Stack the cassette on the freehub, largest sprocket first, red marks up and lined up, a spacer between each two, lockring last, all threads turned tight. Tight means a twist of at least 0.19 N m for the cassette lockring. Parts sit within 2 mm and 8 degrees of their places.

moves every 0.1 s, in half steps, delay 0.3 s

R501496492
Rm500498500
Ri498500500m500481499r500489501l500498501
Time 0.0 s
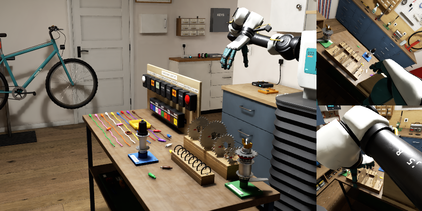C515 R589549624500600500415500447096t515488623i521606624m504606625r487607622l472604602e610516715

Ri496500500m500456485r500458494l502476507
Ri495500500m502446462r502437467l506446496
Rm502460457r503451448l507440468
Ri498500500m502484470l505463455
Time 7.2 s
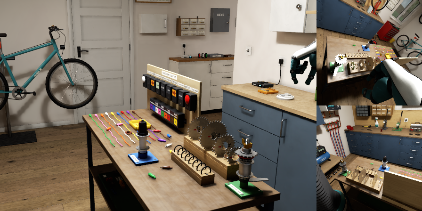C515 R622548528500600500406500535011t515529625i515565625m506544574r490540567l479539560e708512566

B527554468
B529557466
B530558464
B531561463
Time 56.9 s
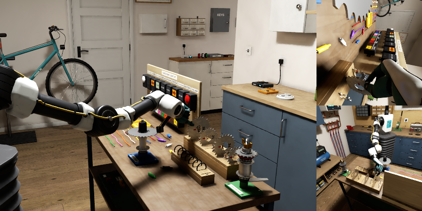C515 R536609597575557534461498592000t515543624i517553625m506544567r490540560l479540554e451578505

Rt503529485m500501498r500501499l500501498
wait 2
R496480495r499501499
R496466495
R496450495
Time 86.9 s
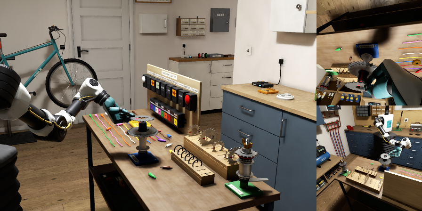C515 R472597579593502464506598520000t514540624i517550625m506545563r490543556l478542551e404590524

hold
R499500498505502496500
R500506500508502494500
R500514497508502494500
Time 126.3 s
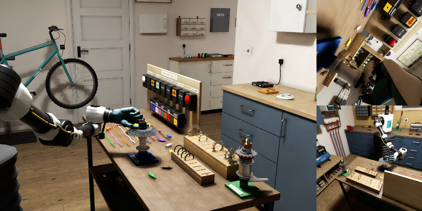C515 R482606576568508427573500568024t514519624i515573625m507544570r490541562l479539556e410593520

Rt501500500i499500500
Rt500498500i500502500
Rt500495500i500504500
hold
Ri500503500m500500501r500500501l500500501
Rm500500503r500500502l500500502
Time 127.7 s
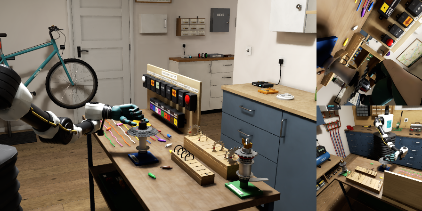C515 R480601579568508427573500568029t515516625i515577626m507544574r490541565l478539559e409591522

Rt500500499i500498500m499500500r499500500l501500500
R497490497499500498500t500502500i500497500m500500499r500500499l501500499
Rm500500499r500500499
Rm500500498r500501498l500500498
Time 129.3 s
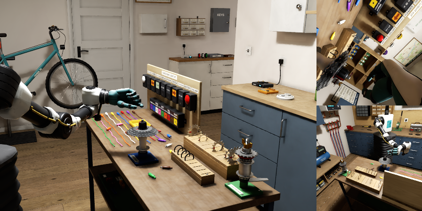C515 R478586581568507427573500568011t515528625i515565625m506543574r490541566l479539560e408588525

B537482482
B537482481
B533484483
B526488486
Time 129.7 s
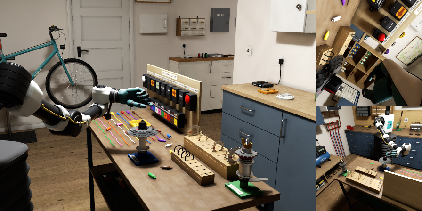C515 R490586585565507424576500565011t515528625i515565625m506543574r490541566l479539560e417588531

B517492491
hold
hold
R497496493i500501500 B500500500
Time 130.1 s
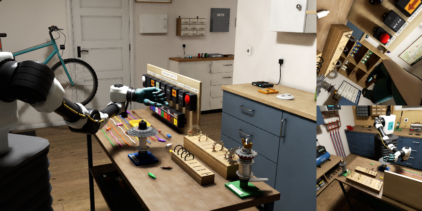C515 R505586591562507422579501562011t515528625i515565625m506543574r490541566l479539560e430589539

R516508487504502505500t500488500i500513500
R542522479509504511500t500476500i500524500
R564522464519508518500t500470500i500530500
R571514451529508520500
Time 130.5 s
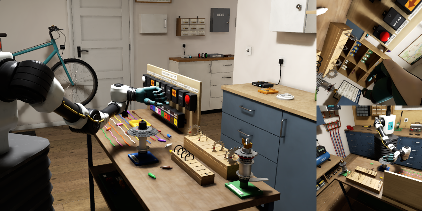C515 R505585589561508421579500561011t515528625i516566625m506543574r490541566l479539560e431589540

R569500449533508522500t500489499
R565496453534508524500
R563492457536508522500
R563496457536506522500
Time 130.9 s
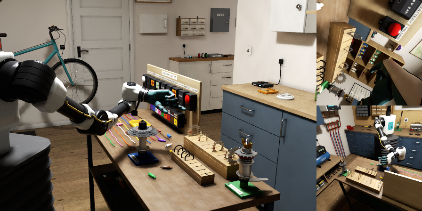C515 R518591583555526421582501557058t515497625i515597626m506543574r490541566l479539560e438589538

R566502454536506522500
R567506449536506522500
R567510446536506522500
R566512442536506520500
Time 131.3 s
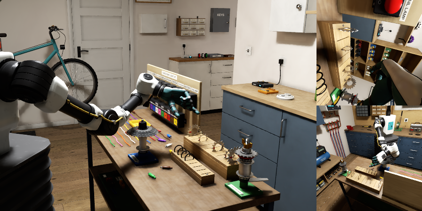C515 R531592574545553428584501554060t515496624i515598626m506543574r490541566l479539560e448588533

R563514439536508520500
R564512436538508518500
R563514434539508517500
R563516434539506517500
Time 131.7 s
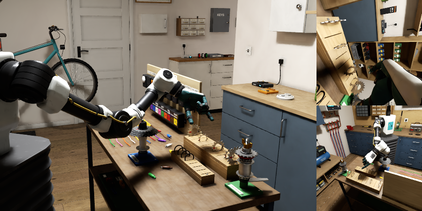C515 R545596564533574442586501550060t515496624i515598626m506543574r490541566l479539560e460587524

R559520437539504517500
R557520436538504518500
R552522440538504518500
R548520441539504520500
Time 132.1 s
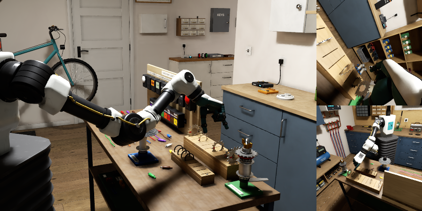C515 R556600554522589459589499546060t515496624i515598626m506543574r490541566l479539560e473586507

R544522444538506518500
R540522447535510518500
R525534467524508511500
R509540485
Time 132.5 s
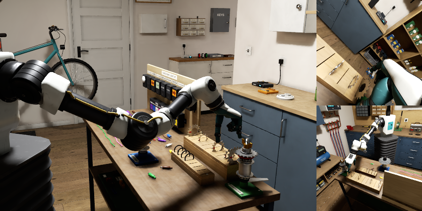C515 R568605542507599486590499543060t515496624i515598626m506543574r490541566l479539560e483580487

R497532497503500500500
hold
hold
hold
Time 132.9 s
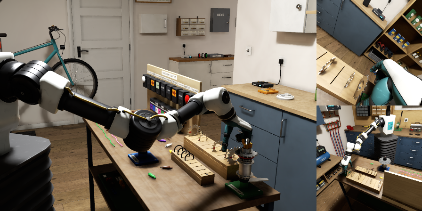C515 R572613536500600500592500539060t515496624i515598626m506543574r490541566l479539560e486576476

R497510500
R497522503
R497530503
R497524503
R497516500
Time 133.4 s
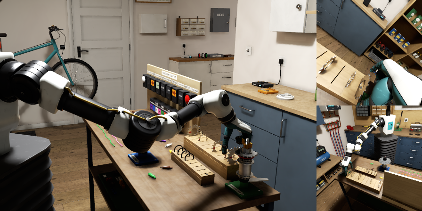C515 R572614536500600500592499539060t515496624i515598626m506543574r490541566l479539560e486577477

hold
hold
hold
Rt500511500i500489500
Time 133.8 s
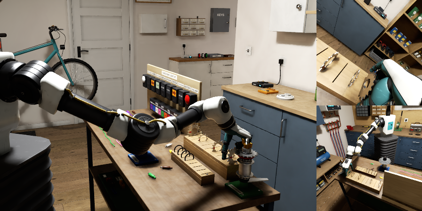C515 R572620537500600500592500540060t515496624i515598626m506543574r490541566l479539560e485579479

Rt500504501i500497501m500500499r500500499l500500499
Rt500502500i500498500m500500501r500499500l501500500
Rt500502499i500503499
Rt500501499i500504499m500500501r500500501l500500501
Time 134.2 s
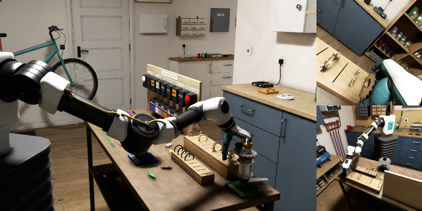C515 R572620537500600500592499540051t515501625i515592626m506543574r490541566l479539560e484579479

Rt500503500
Ri500498500m500500499
Rt500504500i500493500m500500498r500500498l500500498
Ri500495500m499500500r500500499l501500500
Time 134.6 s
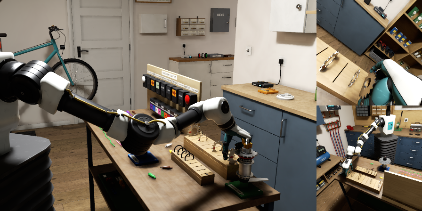C515 R573620537500600500592499540052t515503624i515596625m506543575r490540566l479539560e485579479

Rt499500500i500499500
Rt500503500i500497500m500500499r500500499l500500499
Rm501500497r500501498l500500498
Rt501505500i500496500r500500497l500500497
Rt500505500i500496501m500500497r500500498
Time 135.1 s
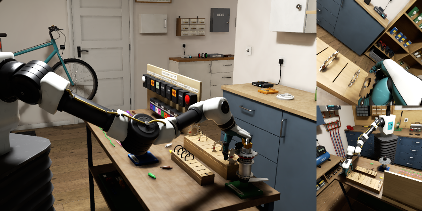C515 R573620537500600500592500540049t515504624i515593625m506543574r490540565l479539559e485579479

Ri500495501r500500498l500501498
hold
Rm500500499
R496492498
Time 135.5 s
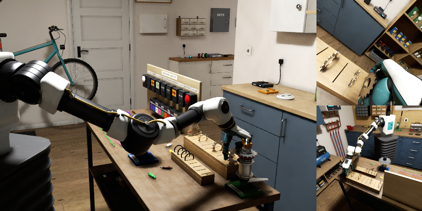C515 R573620537500600500592500540048t515505624i515593625m506543570r490540563l479539556e485579479

R496482498
R496470498
R497458500
R494448499
R482438507490498498500
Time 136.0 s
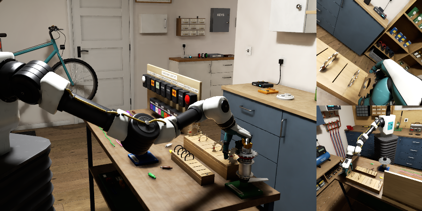C515 R573619537500600500592499539048t515505624i515593625m506543569r490541562l479540556e485579478

R464436516478496495500
R450446525468496490500
R443460528463498486500
R436470529462500485500
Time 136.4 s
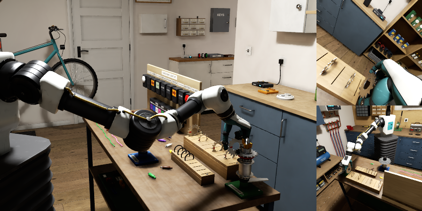C515 R571609538502600496592500540048t515505624i515592625m506543569r490541562l479540556e486576478

R433474531463502483500
R425478535462502482500
R419478540462502482500
R410480544462502482500
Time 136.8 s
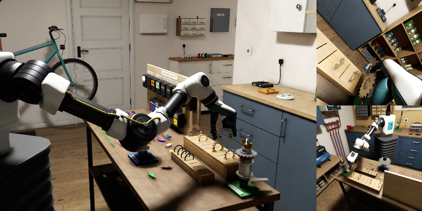C515 R562602542510596475591501541048t515505624i515592625m506543569r490541562l479540556e482581488

R405482548462502485500
R399484550462500485500
R398482552461500483500
R398482549461498483500
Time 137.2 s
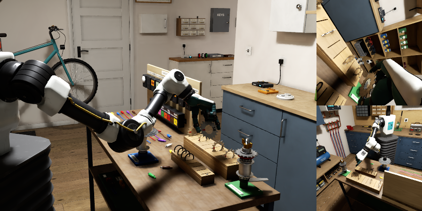C515 R545598549522584450592500539048t515505624i515592625m506543569r490541562l479540556e471590505

R398482546462498485500
R403480539463500483500
R405482535462502482500
R407482531462502482500
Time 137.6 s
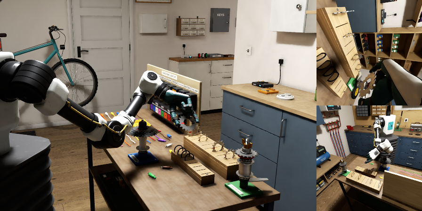C515 R525594559530565430592500540048t515505624i515592625m506543569r490541562l479540556e454596521

R409484530461502483500
R412488528463502483500
R412492528462500482500
R415500528463498483500
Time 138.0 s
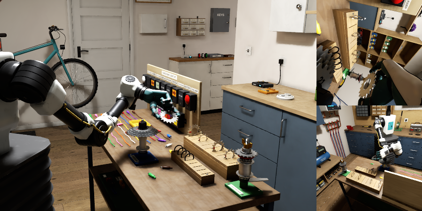C515 R507590566536541416592499539048t515505624i515592625m506543569r490541562l479540556e439597530

R419508530465498485500
R433522526470498488500
R449538520477496490500
R473546509
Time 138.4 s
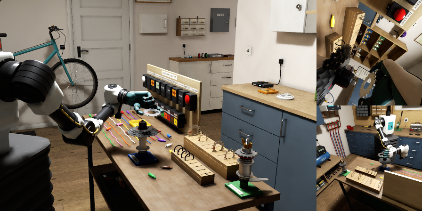C515 R490589572540514409592499540048t515505624i515592625m506543569r490541562l479540556e426598534

R490542503496498498500
R499524498
R499508498
R497498497
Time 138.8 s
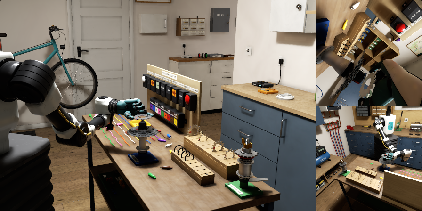C515 R482596575542500409591499542048t515505624i515592625m506543569r490541562l479540556e420599534

hold
hold
R498502501
R498510501
R500514500502502499500
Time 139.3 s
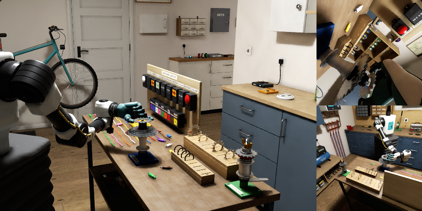C515 R482599575542500409591500542048t515505624i515592625m506543569r490541562l479540556e420599534

R499514498
R499508498
hold
hold
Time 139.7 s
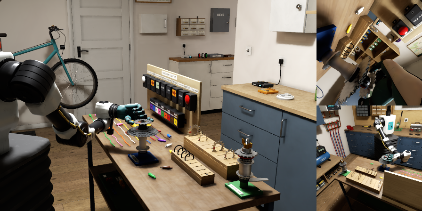C515 R482601576542500409591499542048t515505624i515592625m506543569r490541562l479540556e420599534

R497496500
hold
R496498498
R496508498
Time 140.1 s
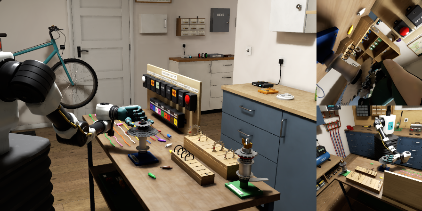C515 R482603576541500409591499541048t515505624i515592625m506543569r490541562l479540556e421598535

R497516497
R497514497
hold
hold
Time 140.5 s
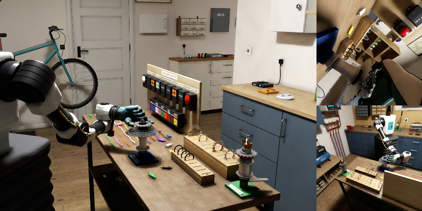C515 R482603576541500409591499541048t515505624i515593625m506543569r490541562l479540556e421598535

hold
Rt500503500i500497500
Rt500501500i500499500
Rt500499500i500501500
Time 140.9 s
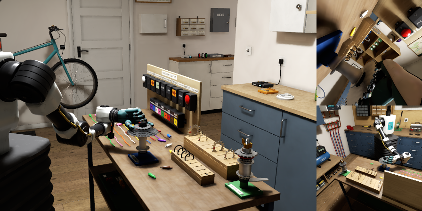C515 R482606576541500409591499541048t515505624i515593625m506543569r490541562l479540556e421598535

Rt500497500i500503500
Rt500495500i500505500
Rt500492500m500500502r500500502l500500502
Rt500494500i500500501m500500504l500499503
Rt500497500i500498500m500500504
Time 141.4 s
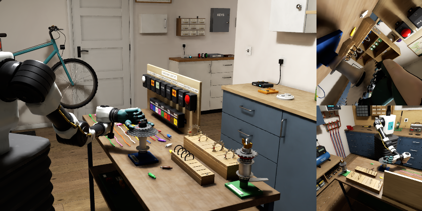C515 R482606576541500409591499541050t515504624i515595625m506543569r490541562l479540556e421598535

R496494501t500499500i500499500r500500502
R493480511t500499500l500500501
R489462522501500502500t500507500i500495500m500500501r500500502
R490442532507502505500t500513500i500488500
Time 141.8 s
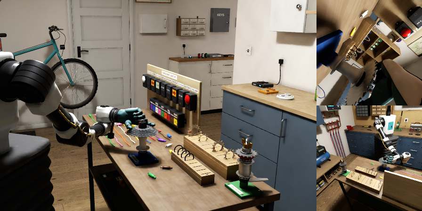C515 R482606576541500409591499541059t515496624i515597626m506543573r490540563l478539558e421598535

R493432536515502509500t500512500i500489500
R511438527526504513500t500511500i500489500
R528450509532504518500t500504500i500497500m500500499
R540462496536504520500t500503500i500497500m500501500
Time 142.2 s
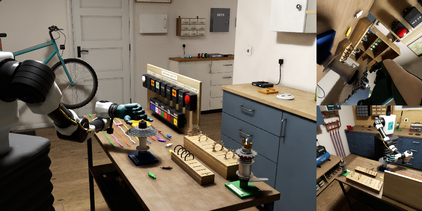C515 R481600580541502409591500541049t515503624i515591626m506543574r491540566l478539559e420594538

R547468491538502518500t500502500i500497500m500500499
R548478490538500518500i500496500m500500498r500500498l501500498
R550484485539498517500i500498500m500500501r499500500l501500500
R551492480540498514500i500501500
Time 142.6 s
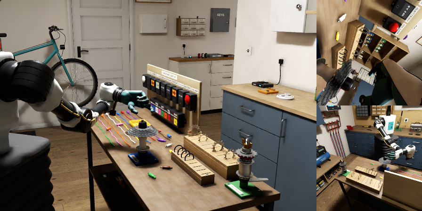C515 R486591583537524410592502539036t515512624i515582626m506544574r491540566l478539559e423588543

R553500473540498514500i500501500r500500501
R552510466538498515500l500500501
R550516460538500515500
R543524455538502515500
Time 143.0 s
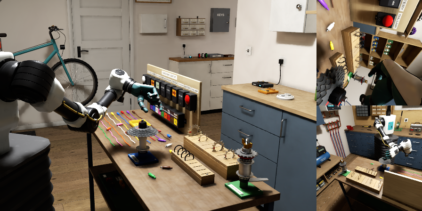C515 R496589581533551421592502540033t515513624i515579626m506544574r490540565l479539559e430589541

R540528455538502515500
R539532453538500515500
R539534453540500514500
R542534453540498514500
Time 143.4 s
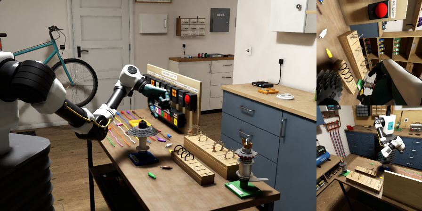C515 R506594574526574438591502540033t515514624i515580626m506544575r490540566l479539560e439594533

R545532454540498514500
R546528455540496514500
R546530455540496514500
R544530456540496514500
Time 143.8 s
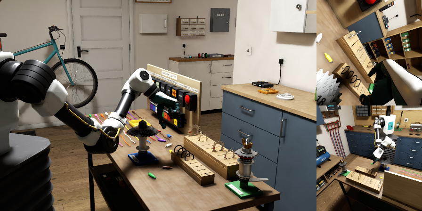C515 R514602566518590460591500541033t515514624i515580626m506544575r490540566l479539560e451601517

R541534459539500517500
R537540463538504521500
R533546468535506521500
R522550480524506514500
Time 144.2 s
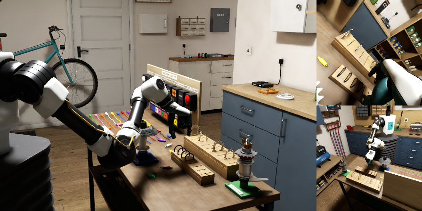C515 R524609558510598486590497543033t515514624i515580626m506544575r490540566l479539560e468600490

R509548492
R500534500
hold
hold
